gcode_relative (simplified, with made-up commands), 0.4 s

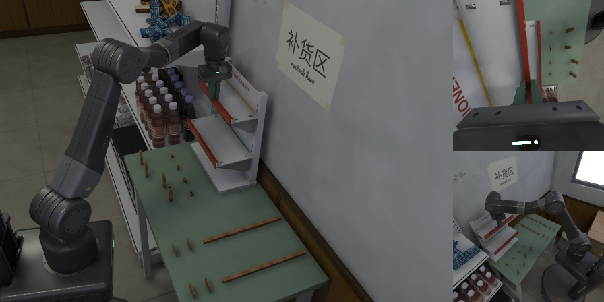R 549 408 1153, 2 1 -100, -98 -22 -2, 9. Base. Camera 305 -817 1884, 19 76 -62, 98 -20 6

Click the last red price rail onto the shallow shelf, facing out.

G91 G1 X0.3 Y-0.8 Z2.3 A0.0 B0.0 C0.0 S30.2
